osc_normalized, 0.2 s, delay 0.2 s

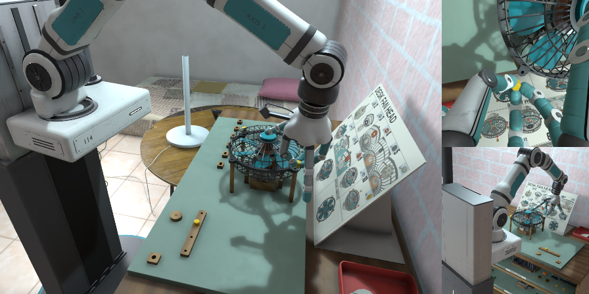R 649 118 160, -10 17 -98, 77 63 3, 7, tips 0 -10 144, 109 -35 132, 7 11 145, -7 10 145, -111 -36 131. Base. Camera 731 -505 567, -35 78 -52, 91 41 0

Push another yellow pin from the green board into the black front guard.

[-0.014, 0.035, -0.028, 0.002, 0.006, 0.000, 0.58, 0.000, 0.000, 0.000, 0.000, 0.000, 0.000, 0.000, 0.000, 0.000, 0.000, 0.000, 0.000, 0.000, 0.000, 0.000, 0.000, 0.000, 0.000]
